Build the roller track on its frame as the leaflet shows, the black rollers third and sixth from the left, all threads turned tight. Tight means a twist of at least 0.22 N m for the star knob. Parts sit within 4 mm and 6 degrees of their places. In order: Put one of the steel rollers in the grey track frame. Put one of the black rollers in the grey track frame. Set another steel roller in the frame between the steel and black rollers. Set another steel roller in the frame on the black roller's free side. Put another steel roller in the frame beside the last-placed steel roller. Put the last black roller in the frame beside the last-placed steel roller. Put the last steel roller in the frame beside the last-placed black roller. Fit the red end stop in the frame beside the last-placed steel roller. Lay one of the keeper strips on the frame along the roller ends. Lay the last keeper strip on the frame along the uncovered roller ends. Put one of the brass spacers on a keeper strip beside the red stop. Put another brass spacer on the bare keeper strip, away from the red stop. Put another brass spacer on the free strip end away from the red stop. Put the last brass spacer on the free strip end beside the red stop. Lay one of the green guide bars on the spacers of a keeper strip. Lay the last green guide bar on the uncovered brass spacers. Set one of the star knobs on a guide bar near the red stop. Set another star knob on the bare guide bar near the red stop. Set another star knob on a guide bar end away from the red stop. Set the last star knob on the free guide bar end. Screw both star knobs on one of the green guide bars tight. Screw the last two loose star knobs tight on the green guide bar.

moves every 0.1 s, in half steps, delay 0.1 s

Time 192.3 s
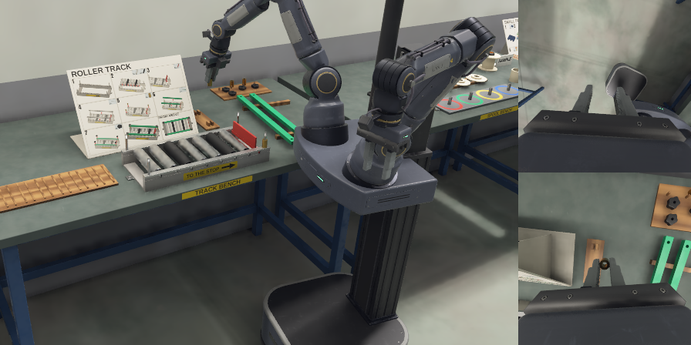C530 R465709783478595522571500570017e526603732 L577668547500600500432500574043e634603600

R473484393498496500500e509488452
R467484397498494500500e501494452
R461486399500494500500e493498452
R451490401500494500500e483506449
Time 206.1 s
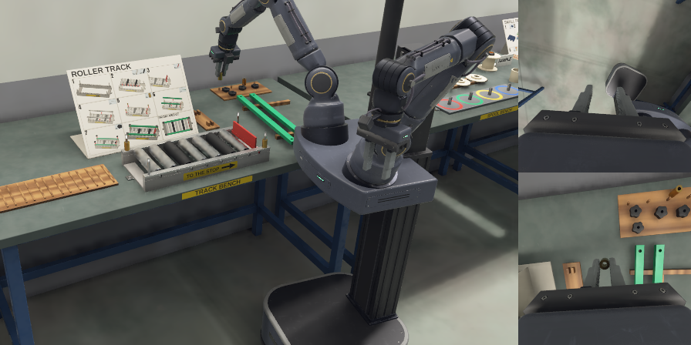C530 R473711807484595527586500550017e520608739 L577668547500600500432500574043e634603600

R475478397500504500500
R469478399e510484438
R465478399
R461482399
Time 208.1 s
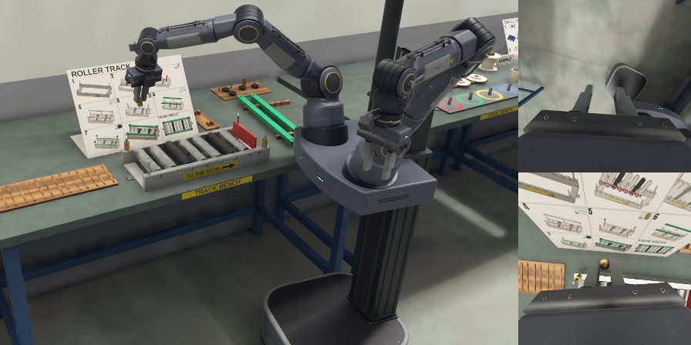C530 R408702708479595522572500569017e497632692 L577668546500600500432500574043e634603600

R465508399500492500500
R489508396
R511508396500502502500
R535508401500506502500
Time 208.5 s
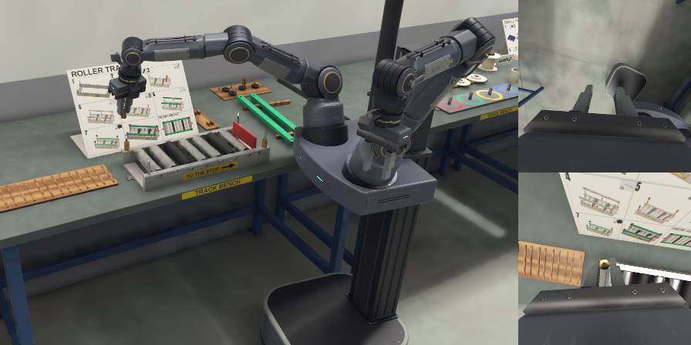C530 R402704688478595522569499572017e493641687 L577668546500600500432500574043e634603600

R553510405498508500500
R563510412498510500500e542486439
R568512416500512500500
R568510420500512500500
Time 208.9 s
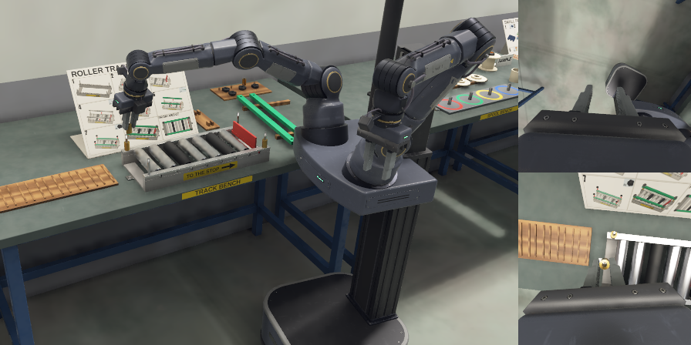C530 R414707664479595523574500567017e502640671 L577668546500600500432500574043e634603600

R566510418500510500500
R556508434500508500500
R541506453500508500500
R523502477
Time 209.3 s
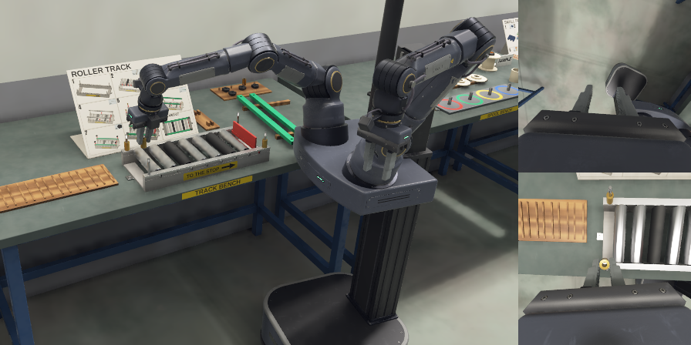C530 R427709648480595525579500562017e510639663 L577668546500600501432500574043e634603600

R508500494
hold
hold
hold
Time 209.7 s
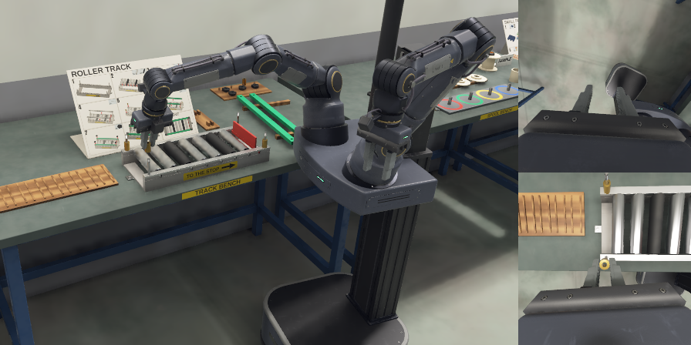C530 R429709646481595525580500560017e511639662 L577668546500600501432500574043e634603600

hold
R502498506
hold
R502498506
hold
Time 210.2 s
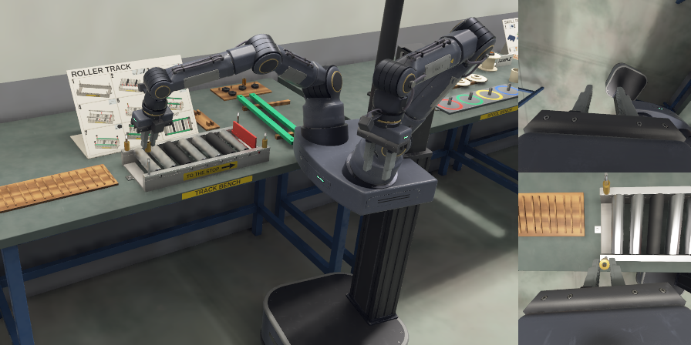C530 R429709647481595525580500560017e511639663 L577668546500600501432500574043e634603600

hold
R502514502
R502530502
R502530502
R502520502
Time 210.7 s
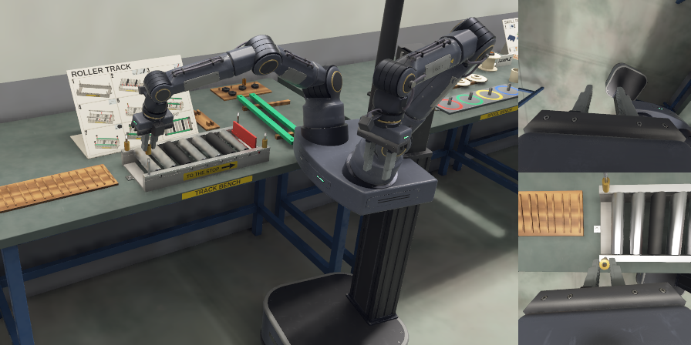C530 R429713647481595525580500560017e510640662 L577668546500600501432500574043e634603600

R502516502
R502514502
hold
R500500502
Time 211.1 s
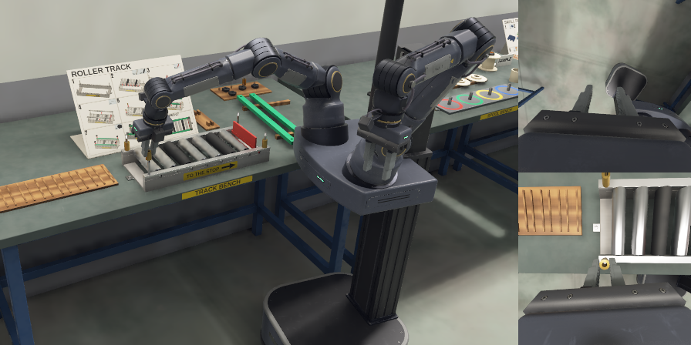C530 R429717647481595525580500560017e510641661 L577668546500600501432500574043e634603600

R500498502
hold
R502504502
R502526502
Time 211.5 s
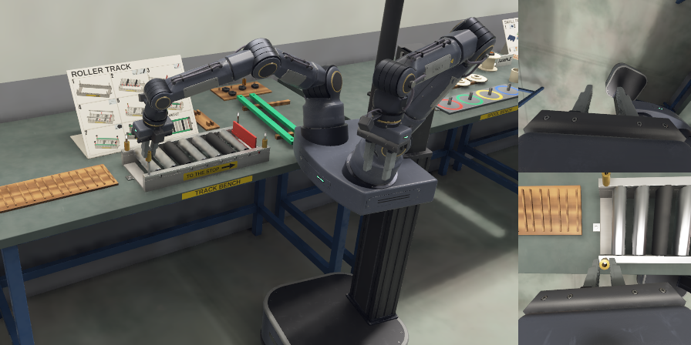C530 R429717646481595525580500560017e510641661 L577668546500600501432500574043e634603600

R502550504
R502554504
R500540504
R500522502
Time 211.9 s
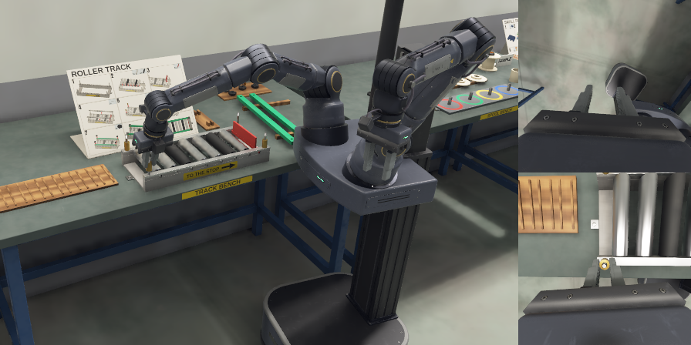C530 R429728647481595525580500560017e509646660 L577668546500600501432500574043e634603600

R502512502
R502504502
hold
hold
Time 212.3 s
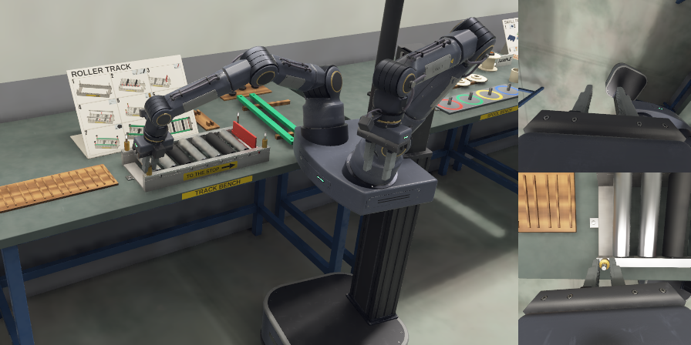C530 R429730646481595525580500560017e509647660 L577668546500600501432500574043e634603600

R500498502500500500511
hold
hold
hold
hold
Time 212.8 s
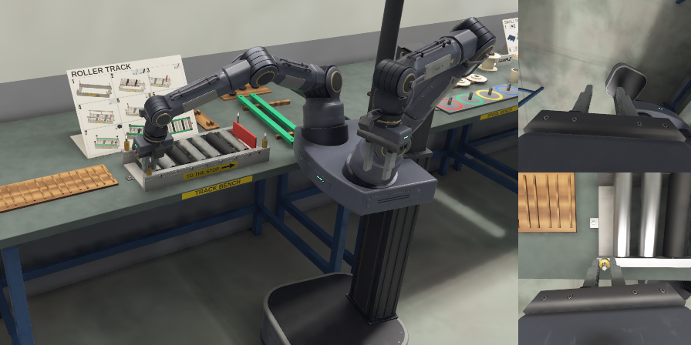C530 R429730646481595525580500560028e508647660 L577668546500600501432500574043e634603600

R502500504
R502484504
R502458502
R504432506
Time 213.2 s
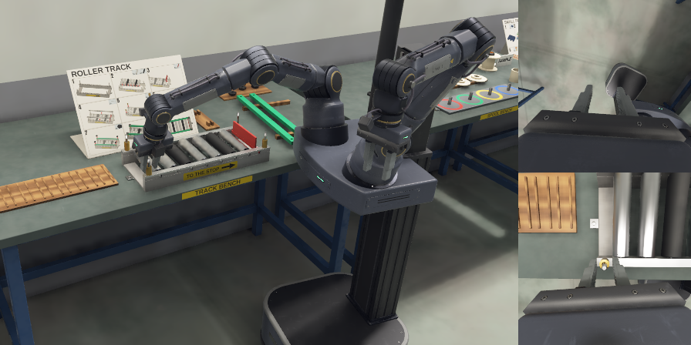C530 R429726646481595525580500560028e509645660 L577668546500600501432500574043e634603600

R506420516
R511422540
R520444571e527436523
R527464595e531434529
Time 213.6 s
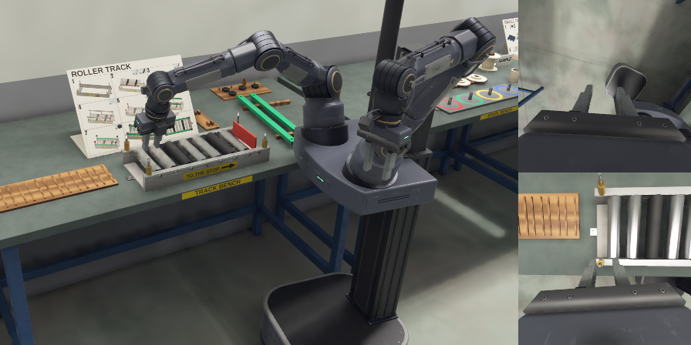C530 R430712652481595525580500561028e512636663 L577668546500600501432500574043e634603600

R531480603e527438535
R531490605500502498500e523446539
R531496605
R531500605
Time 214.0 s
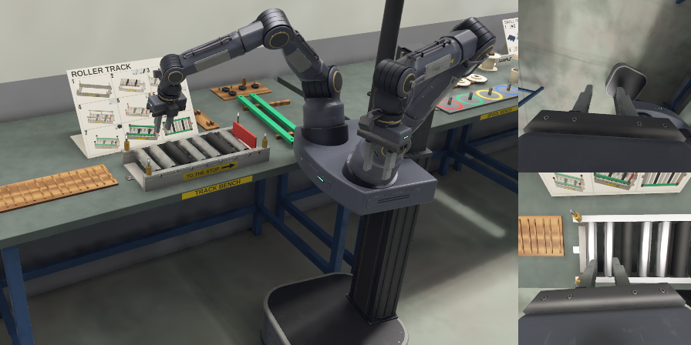C530 R438708677482595525580500560028e519620673 L577668546500600501432500574043e634603600

R531502605
R531502603500502500500
R533504607
R533504605
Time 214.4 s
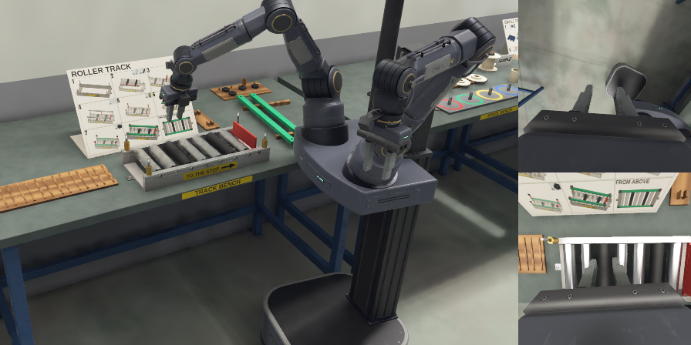C530 R444709700482595525580500559028e522612684 L577668546500600501432500574043e634603600

R533504603
R533506605500502500500
R533506605
R533506603
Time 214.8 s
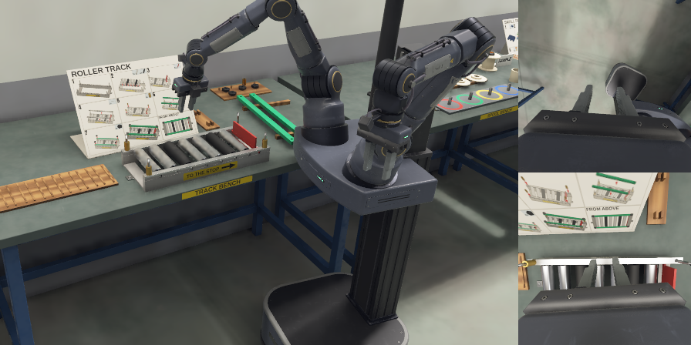C530 R451710722482595525581500559028e523606696 L577668546500600501432500574043e634603600

R533506603500502500500
R535506605
R535506603500502500500
R535506601502502500500
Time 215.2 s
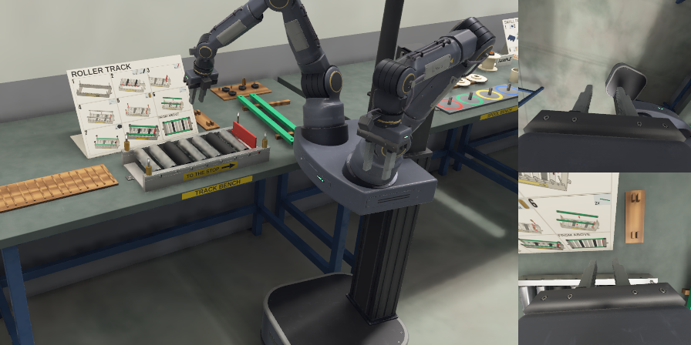C530 R458712745482595525581500558028e523604709 L577668546500600501432500574043e634603600

R533506601
R535506601500502500500
R535508601
R533508599500502500500
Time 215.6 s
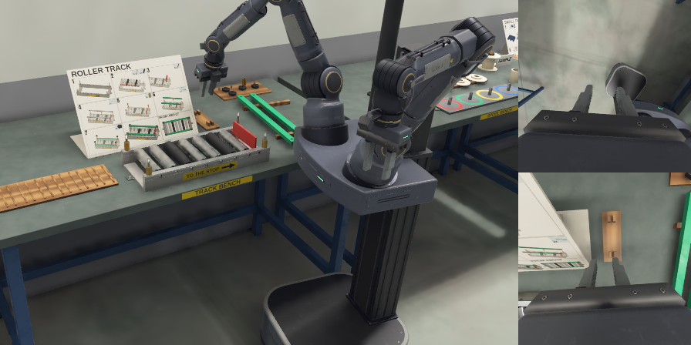C530 R466714767482595525582500557028e524603723 L577668547500600501432500574043e634603600

R535510603
R533510601500502500500
R533512603
R533512603
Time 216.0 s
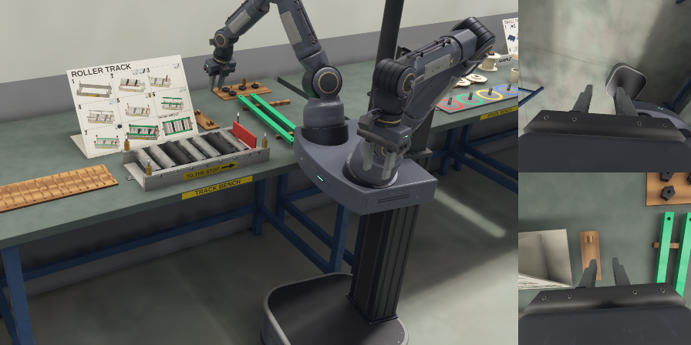C530 R472716787483595525583500556028e523605733 L577668547500600501432500574043e634603600

R535512601500502500500
R533514599
R531516601502502502500
R533518603
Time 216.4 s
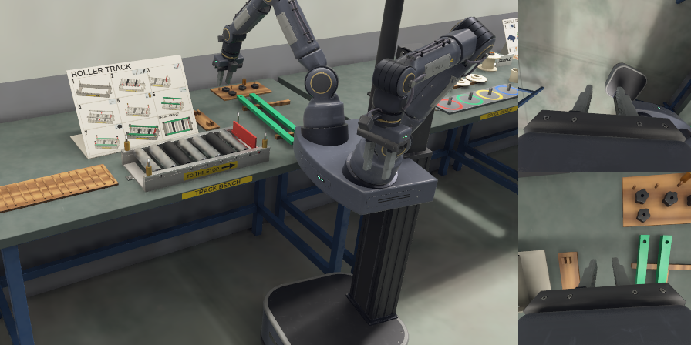C530 R479719809483595525583500555028e522610745 L577668547500600501432500574043e634603600

R533518601
R533520601500502500500
R531520599
R529520597
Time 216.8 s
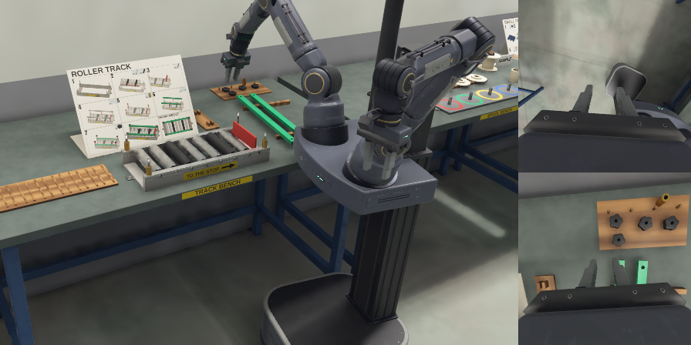C530 R485724832483595525584500554028e520619758 L577668547500600501432500574043e634603600

R529522599
R529524599
R529522599
R531522599
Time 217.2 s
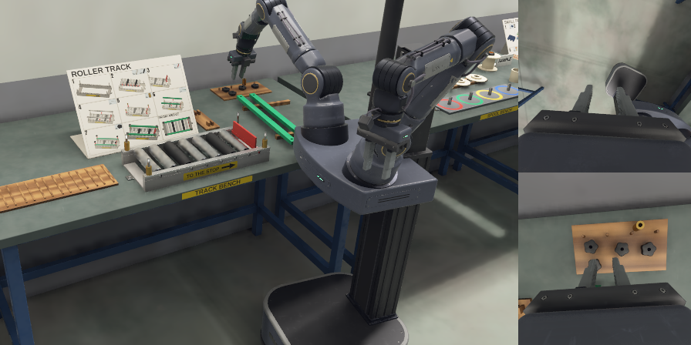C530 R492730856483595525584500554028e520636776 L577668547500600501432500574043e634603600

R531522599502502500500
R527520589
R518516567
R511508540
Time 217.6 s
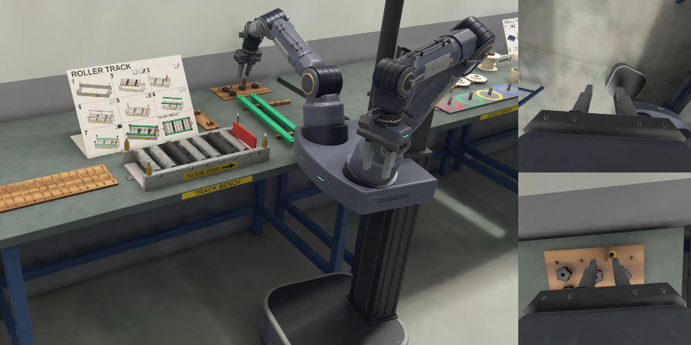C530 R497734874484595525585500553028e524651786 L577668547500600500432500574043e634603600

R505502518
hold
hold
hold
hold
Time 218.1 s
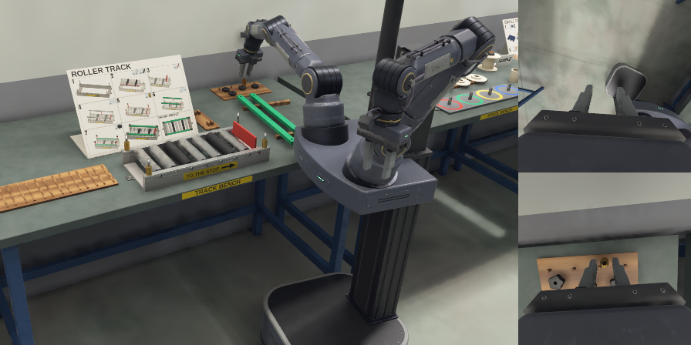C530 R498735878484595526585500553028e526658789 L577668547500600500432500574043e634603600

R500498496
R500496494
hold
hold
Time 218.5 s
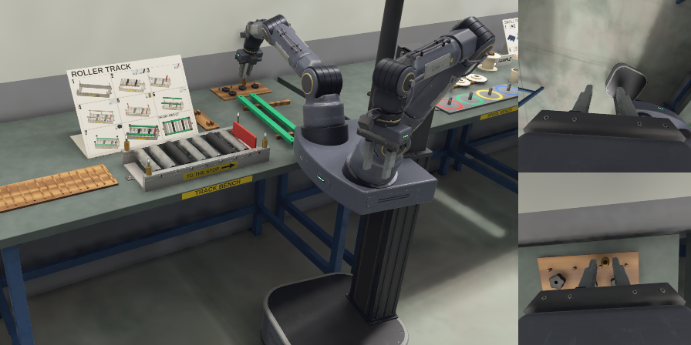C530 R498735877484595526585500553028e526657789 L577668547500600500432500574043e634603600

hold
R502512500
R504526500
R504530500
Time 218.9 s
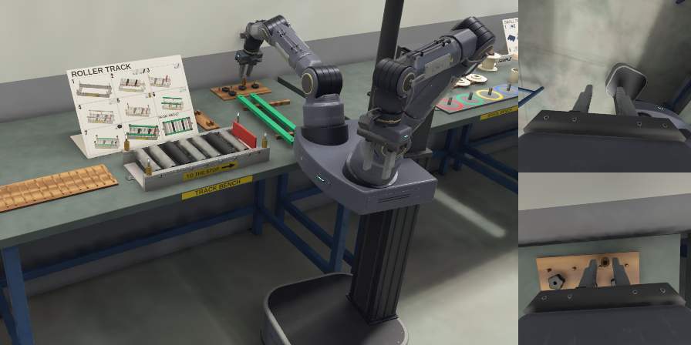C530 R498737877484595526585500553028e526657789 L577668547500600500432500574043e634603600

R502526498
R500516498
hold
hold
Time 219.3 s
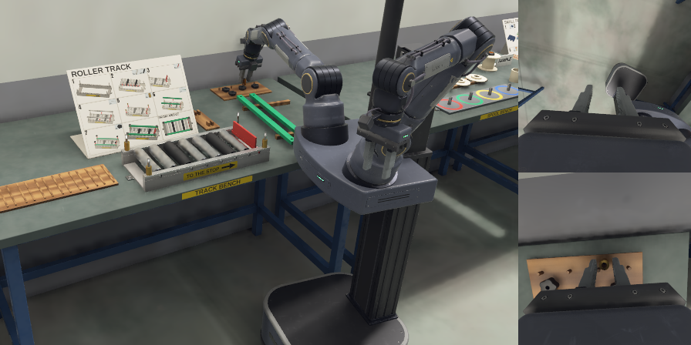C530 R498742877484595526585500553028e526661790 L577668547500600500432500574043e634603600

R502498498500500500472
hold
hold
hold
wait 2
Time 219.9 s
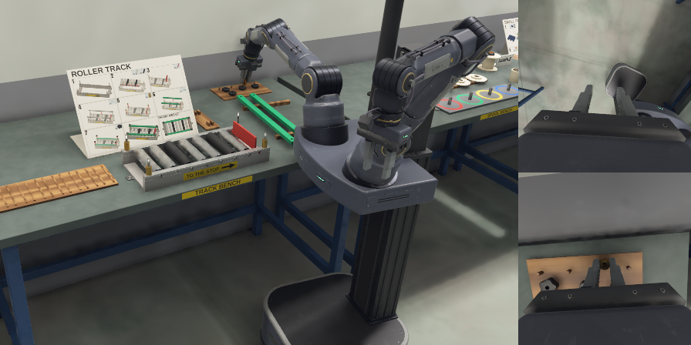C530 R499742877484595526585500553017e526661790 L577668547500600500432500574043e634603600

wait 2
R500468494
R498440486
R497426458
R496432428
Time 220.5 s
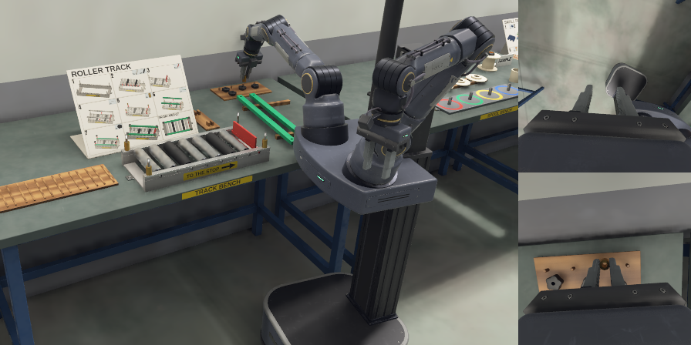C530 R498734875484595526585500553017e525650786 L577668547500600500432500574043e634603600

R495442406e482392431
R495456396e488400428
R495466394498500500500e498412430
R493470392
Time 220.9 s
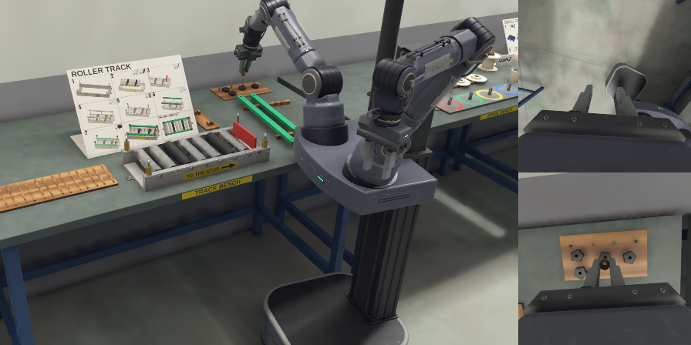C530 R497723855483595527584500553017e523627771 L577668547500600500432500574043e634603600

R495476390
R497480392
R499482394500502500500
R499484392500504500500
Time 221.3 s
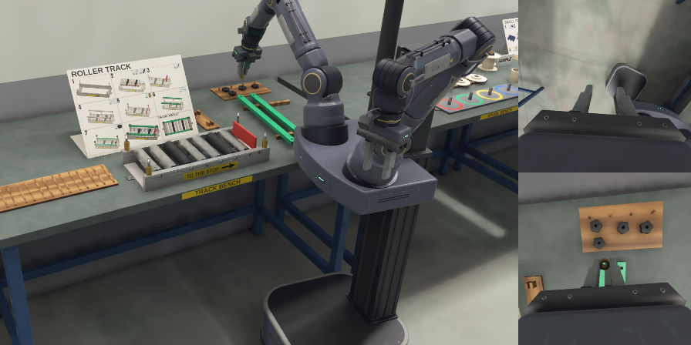C530 R496718834483595526584500554017e526615759 L577668547500600500432500574043e634603600

R499486390498504498500
R501488392498504498500
R501488392500504500500
R501490394500504500500
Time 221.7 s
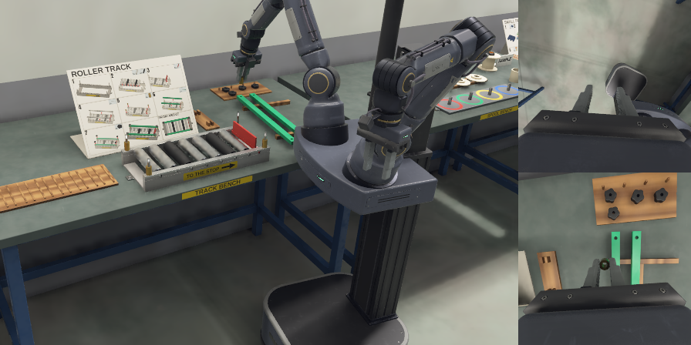C530 R495715807484595527586500551017e536603744 L577668547500600500432500574043e634603600

R499490392
R499490392498502500500
R499492390498502500500
R499490388
